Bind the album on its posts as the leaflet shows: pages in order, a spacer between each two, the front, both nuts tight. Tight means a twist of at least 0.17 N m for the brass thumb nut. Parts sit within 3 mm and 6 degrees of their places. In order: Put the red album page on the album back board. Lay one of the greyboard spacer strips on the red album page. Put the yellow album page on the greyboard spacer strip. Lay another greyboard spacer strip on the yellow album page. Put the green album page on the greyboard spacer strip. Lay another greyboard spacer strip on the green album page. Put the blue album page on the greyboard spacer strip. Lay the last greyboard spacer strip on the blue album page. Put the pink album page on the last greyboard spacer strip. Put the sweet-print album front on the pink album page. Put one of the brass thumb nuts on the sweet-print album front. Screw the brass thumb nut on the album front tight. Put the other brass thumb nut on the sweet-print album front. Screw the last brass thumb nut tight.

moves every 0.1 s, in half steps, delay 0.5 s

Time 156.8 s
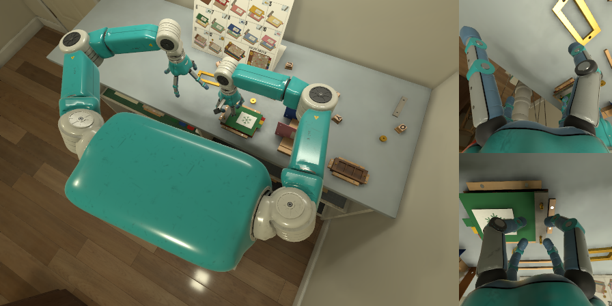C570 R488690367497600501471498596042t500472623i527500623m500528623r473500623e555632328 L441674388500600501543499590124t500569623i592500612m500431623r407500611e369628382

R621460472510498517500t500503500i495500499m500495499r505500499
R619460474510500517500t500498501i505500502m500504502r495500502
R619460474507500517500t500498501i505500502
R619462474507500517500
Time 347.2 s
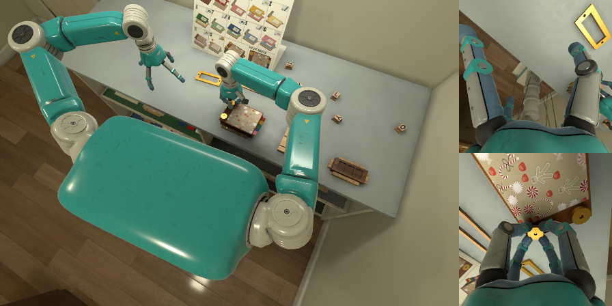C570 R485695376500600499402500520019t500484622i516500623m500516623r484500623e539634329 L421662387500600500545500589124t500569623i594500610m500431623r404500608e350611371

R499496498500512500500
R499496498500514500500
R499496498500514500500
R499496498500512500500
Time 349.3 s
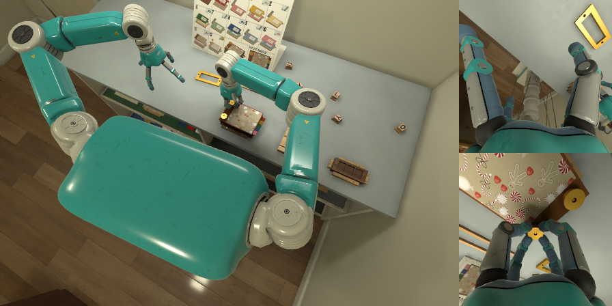C570 R485695376500600500414500551019t500484622i516500623m500516623r484500623e539635329 L421662387500600500545500589124t500569623i594500610m500431623r404500608e350611371

R499496498500524500500
R499496498500524500500
R499496498500524500500
R499496498500522500500
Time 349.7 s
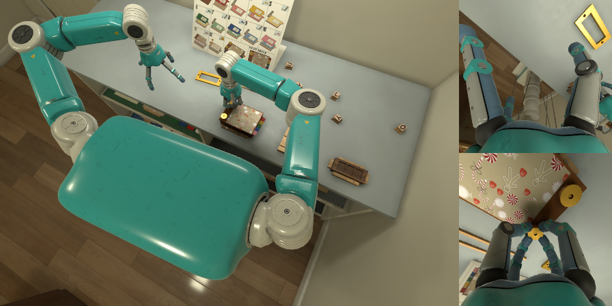C570 R485695376500600500422500562018t500484622i516500623m500516623r484500623e539635328 L421662387500600500545500589124t500569623i594500610m500431623r404500608e350611371

R499496498500518500500
R499496498500514500500
hold
R499496498502504499500
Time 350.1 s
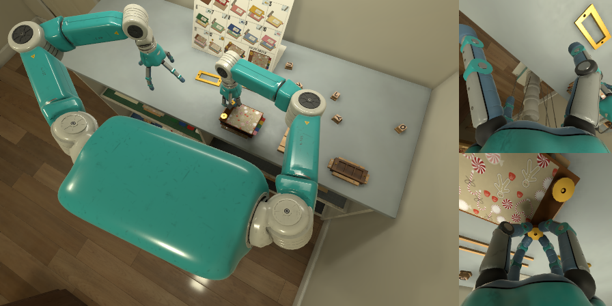C570 R485695376500600500432500573018t500484622i516500623m500516623r484500623e539636328 L421662387500600500545500589124t500569623i594500610m500431623r404500608e350611371

hold
R499496498500502500500
hold
hold
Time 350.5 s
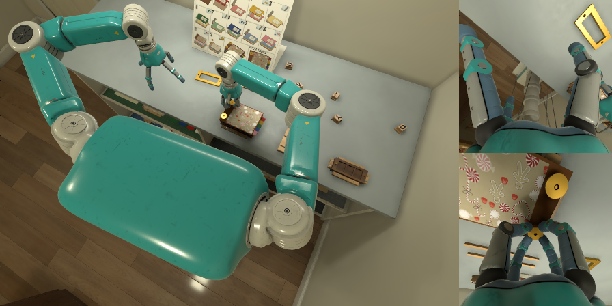C570 R485695376500600500440500580018t500484622i516500623m500516623r484500623e539636328 L421662387500600500545500589124t500569623i594500610m500431623r404500608e350611371

R499496498500508500500
R499496498500516500500
R499496498500522500500
R499496498500524500500
R499496498500522500500
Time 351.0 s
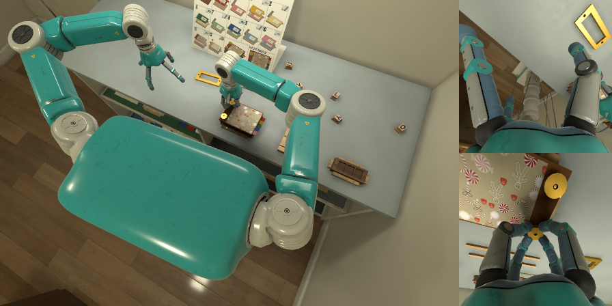C570 R485695376500600500441500581018t500484622i516500623m500516623r484500623e539636328 L421662387500600500545500589124t500569623i594500610m500431623r404500608e350611371

R499496498499518498500
R499496498499514498500
R499496498502512499500
hold
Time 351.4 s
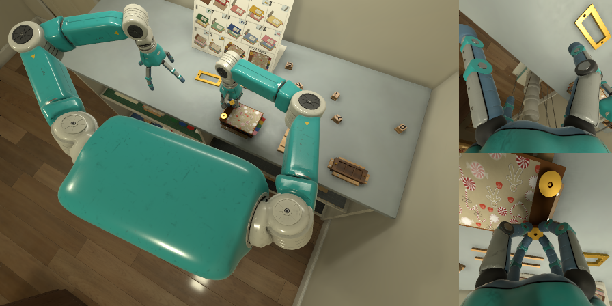C570 R485695376500600500453500588018t500484622i516500623m500516623r484500623e539637328 L421662387500600500545500589124t500569623i594500610m500431623r404500608e350611371

hold
hold
Rt500506497i491500496m500491496r509500496
Rt500501500i499500500m500499500r501500500
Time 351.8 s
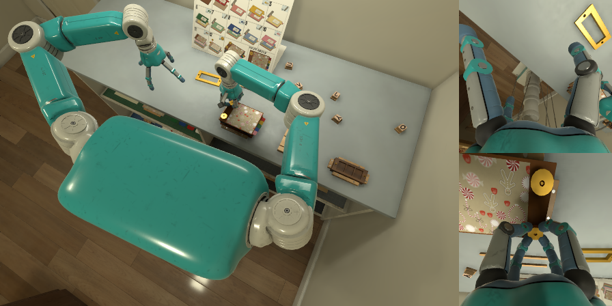C570 R485695376500600500462500593018t500484622i516500623m500516623r484500623e539637328 L421662387500600500545500589124t500569623i594500610m500431623r404500608e350611371

Rt500498500i501500500m500501500r499500500
Rt500497500i503500500m500503500r498500500
Rt500496499i504500499m500504499r497500499
Rr497500500
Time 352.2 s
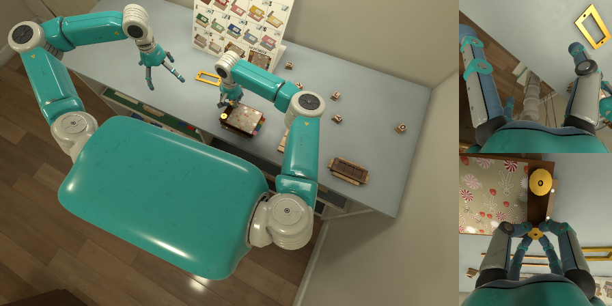C570 R485695376500600500463500593019t500484622i516500623m500516623r484500623e539637328 L421662387500600500545500589124t500569623i594500610m500431623r404500608e350611371

Rt500498500i503500500m500503500r497500500
hold
R499492498t500499501i502500501r498500500
R499480498m500501500
R507462491t500499500e514476501
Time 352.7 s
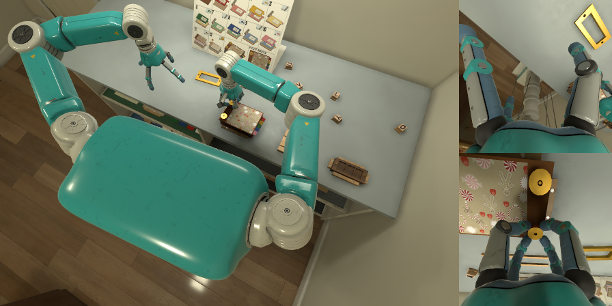C570 R485695376500600500463500593028t500479622i520500622m500521623r480500623e539637328 L421662387500600500545500589124t500569623i594500610m500431623r404500608e350611371

R515446477t500499500
R527438456
R540438434
R551442421
R553444417
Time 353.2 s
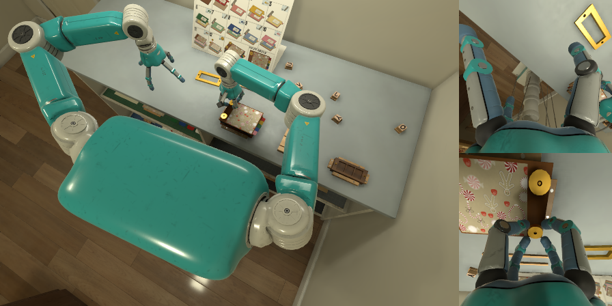C570 R485692376500600500463500593030t500478623i522500623m500522623r478500623e540635328 L421662387500600500545500589124t500569623i594500610m500431623r404500608e350611371

R551444417
R552444416
R547452426
R535464445
